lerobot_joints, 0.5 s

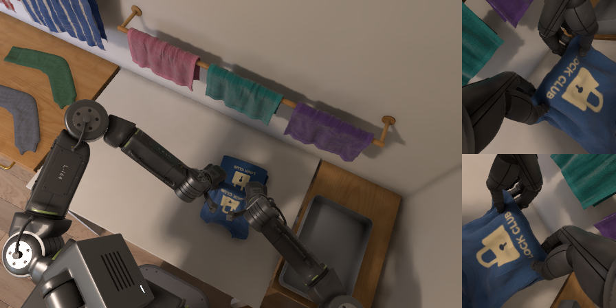R joints 80 60 -87 126 55 -62 47, 476 -156 971, 1 -2 -100, 90 44 0, 5, tips 13 35 103, 15 53 105, 3 52 105, -11 49 103, -24 47 92. L joints 109 13 -116 113 58 -63 97, 469 -45 970, 0 2 -100, -96 27 0, 1, tips 18 -37 102, 17 -53 106, 3 -49 105, -11 -45 102, -23 -46 91. Torso joints 728. Base. Camera 118 -180 1999, 41 12 -90, 44 -90 8
{"right_j1.pos": 80.0, "right_j2.pos": 59.8, "right_j3.pos": -86.5, "right_j4.pos": 126.5, "right_j5.pos": 55.4, "right_j6.pos": -62.4, "right_j7.pos": 47.3, "right_grip.pos": 6, "right_thumb_x.pos": 12.8, "right_thumb_y.pos": 35.1, "right_thumb_z.pos": 102.6, "right_index_x.pos": 15.3, "right_index_y.pos": 53.4, "right_index_z.pos": 105.5, "right_middle_x.pos": 3.4, "right_middle_y.pos": 51.9, "right_middle_z.pos": 105.1, "right_ring_x.pos": -10.8, "right_ring_y.pos": 48.6, "right_ring_z.pos": 102.8, "right_little_x.pos": -23.5, "right_little_y.pos": 47.3, "right_little_z.pos": 92.0, "left_j1.pos": 109.0, "left_j2.pos": 13.1, "left_j3.pos": -116.3, "left_j4.pos": 113.2, "left_j5.pos": 58.0, "left_j6.pos": -62.8, "left_j7.pos": 97.3, "left_grip.pos": 1, "left_thumb_x.pos": 18.2, "left_thumb_y.pos": -37.2, "left_thumb_z.pos": 102.0, "left_index_x.pos": 16.6, "left_index_y.pos": -52.8, "left_index_z.pos": 105.5, "left_middle_x.pos": 3.0, "left_middle_y.pos": -49.1, "left_middle_z.pos": 104.6, "left_ring_x.pos": -11.1, "left_ring_y.pos": -45.3, "left_ring_z.pos": 102.3, "left_little_x.pos": -22.7, "left_little_y.pos": -45.9, "left_little_z.pos": 91.4, "t1.pos": 727.9, "forward.pos": 0.0, "left.pos": 0.0, "turn_left.pos": 0.0}

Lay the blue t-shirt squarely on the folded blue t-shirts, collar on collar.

{"right_j1.pos": 79.0, "right_j2.pos": 58.3, "right_j3.pos": -86.8, "right_j4.pos": 123.3, "right_j5.pos": 55.2, "right_j6.pos": -61.2, "right_j7.pos": 46.6, "right_grip.pos": 0, "right_thumb_x.pos": 16.6, "right_thumb_y.pos": 60.0, "right_thumb_z.pos": 88.9, "right_index_x.pos": 17.2, "right_index_y.pos": 35.1, "right_index_z.pos": 98.7, "right_middle_x.pos": 3.8, "right_middle_y.pos": 42.5, "right_middle_z.pos": 101.0, "right_ring_x.pos": -10.9, "right_ring_y.pos": 46.8, "right_ring_z.pos": 102.0, "right_little_x.pos": -23.5, "right_little_y.pos": 47.3, "right_little_z.pos": 92.0, "left_j1.pos": 107.6, "left_j2.pos": 13.2, "left_j3.pos": -116.9, "left_j4.pos": 110.6, "left_j5.pos": 58.0, "left_j6.pos": -61.3, "left_j7.pos": 95.1, "left_grip.pos": 0, "left_thumb_x.pos": 16.5, "left_thumb_y.pos": -60.0, "left_thumb_z.pos": 89.1, "left_index_x.pos": 16.7, "left_index_y.pos": -33.3, "left_index_z.pos": 97.6, "left_middle_x.pos": 3.6, "left_middle_y.pos": -41.6, "left_middle_z.pos": 100.9, "left_ring_x.pos": -10.8, "left_ring_y.pos": -45.1, "left_ring_z.pos": 102.2, "left_little_x.pos": -22.6, "left_little_y.pos": -45.9, "left_little_z.pos": 91.4, "t1.pos": 728.0, "forward.pos": 0.2, "left.pos": 0.2, "turn_left.pos": 0.0}
